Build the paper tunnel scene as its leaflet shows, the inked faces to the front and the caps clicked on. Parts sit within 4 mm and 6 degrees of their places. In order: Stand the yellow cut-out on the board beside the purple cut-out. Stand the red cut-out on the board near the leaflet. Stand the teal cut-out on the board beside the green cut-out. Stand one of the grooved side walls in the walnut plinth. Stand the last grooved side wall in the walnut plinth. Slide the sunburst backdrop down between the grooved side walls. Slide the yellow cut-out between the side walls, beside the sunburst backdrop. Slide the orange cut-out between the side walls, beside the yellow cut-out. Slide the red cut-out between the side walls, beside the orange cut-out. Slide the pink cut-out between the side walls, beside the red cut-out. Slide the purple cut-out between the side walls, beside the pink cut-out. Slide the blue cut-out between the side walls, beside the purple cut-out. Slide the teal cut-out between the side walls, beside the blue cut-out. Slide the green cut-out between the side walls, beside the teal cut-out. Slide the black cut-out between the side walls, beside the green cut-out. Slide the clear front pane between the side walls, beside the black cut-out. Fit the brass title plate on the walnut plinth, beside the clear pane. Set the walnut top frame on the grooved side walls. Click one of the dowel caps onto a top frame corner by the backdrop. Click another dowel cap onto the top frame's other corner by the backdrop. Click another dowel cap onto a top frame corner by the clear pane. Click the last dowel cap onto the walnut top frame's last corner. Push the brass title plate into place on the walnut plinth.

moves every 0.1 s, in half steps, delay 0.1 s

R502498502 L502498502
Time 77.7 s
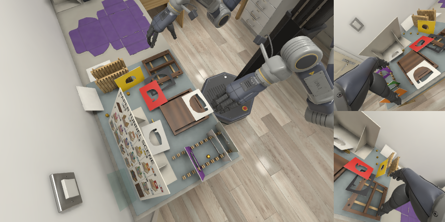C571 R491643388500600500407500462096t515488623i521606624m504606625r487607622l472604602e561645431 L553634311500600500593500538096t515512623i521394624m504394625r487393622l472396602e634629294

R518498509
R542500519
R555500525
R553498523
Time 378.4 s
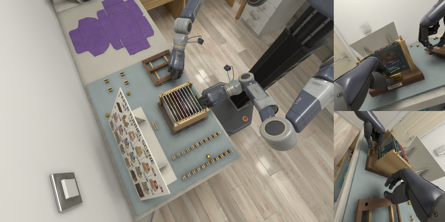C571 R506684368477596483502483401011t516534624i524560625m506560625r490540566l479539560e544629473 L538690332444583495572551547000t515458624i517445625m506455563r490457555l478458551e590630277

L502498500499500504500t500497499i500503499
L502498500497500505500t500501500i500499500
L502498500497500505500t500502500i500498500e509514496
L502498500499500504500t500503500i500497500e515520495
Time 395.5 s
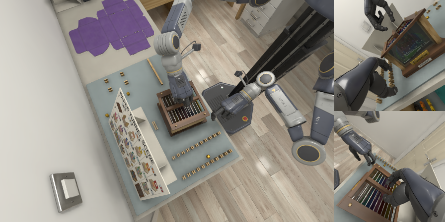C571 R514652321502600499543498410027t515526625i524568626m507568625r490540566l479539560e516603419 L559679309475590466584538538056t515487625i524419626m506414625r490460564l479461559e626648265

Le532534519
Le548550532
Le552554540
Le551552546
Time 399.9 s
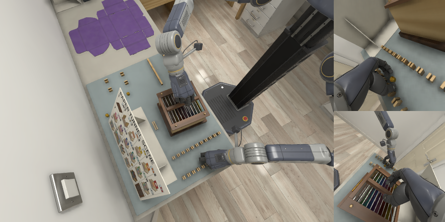C571 R514652321502600499543498410027t515526625i524568626m507568625r490540566l479539560e516603419 L546696262501600500599499513030t515475624i524431625m506431625r490460566l478461560e648630256

L500502502
hold
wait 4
L500496502
hold
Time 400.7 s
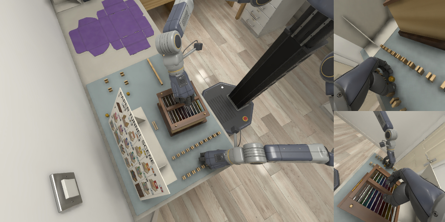C571 R514652321502600499543498410027t515526625i524568626m507568625r490540566l479539560e516603419 L546697262501600500599499513030t515475624i524431625m506431625r490460566l478461560e648631257

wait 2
Lt500495500i500505500m500505500
hold
Lt500495500i500505500m500505500
Lt500496500i500505500m500505500
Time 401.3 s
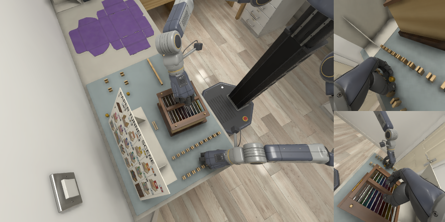C571 R514652321502600499543498410027t515526625i524568626m507568625r490540566l479539560e516603419 L546697262501600500599499513022t515472624i524434625m506434625r490460566l478461560e648631256

Lt500496500i500505500m500505500
Lt499496500i500505500m500505500
Lt499495500i500505500m500505500
Lt499500500m500500499
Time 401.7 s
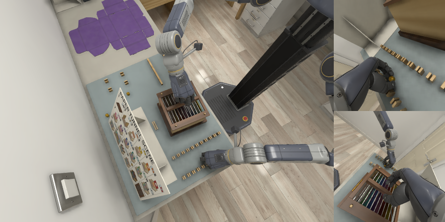C571 R514652321502600499543498410027t515526625i524568626m507568625r490540566l479539560e516603419 L546697262501600500599499513013t515468625i524440626m506440626r490460566l478461560e648631257

Lt501494498i499502499m500503498
Lt501489496i499503498m499505497r500499498l500500498
Lt502487496i499504498r500500497l501500497
Lt501491497r500500497
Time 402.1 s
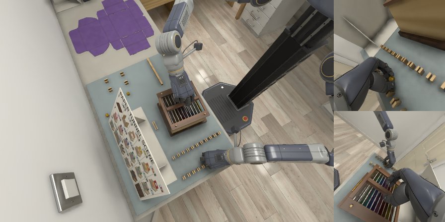C571 R514652321502600499543498410027t515526625i524568626m507568625r490540566l479539560e516603419 L546697262501600500599499513011t515467624i524441625m506440625r490460565l478461559e648631256

Lr500500497l501499497
Lt500492498r500500497
Lr500500497l500500498
Lm500504499r500500497l500500498
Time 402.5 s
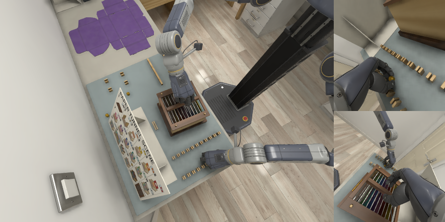C571 R514652321502600499543498410027t515526625i524568626m507568625r490540566l479539560e516603419 L546697262501600500599499513011t516466624i524441625m506440625r491460561l479460555e648631257

hold
R491498506498506500500 L502490502r499499498l500499498e495488495
R474494513496518501500 L500474502
R453488523494530499500 L497454505
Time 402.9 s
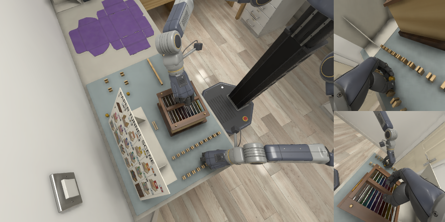C571 R513652321502600499542498409027t515526625i524568626m507568625r490540566l479539560e516603420 L546696262501600500599499513011t515466624i524441625m506440625r490460558l479460553e648630256

R436482530492540499500 L492436510r500499499l500499499
R425480534490548500500e505486550 L479424520
R419480537490552500500e506482548 L463414531
R421482536490550500500e507484541 L450410541r500499499l500500499
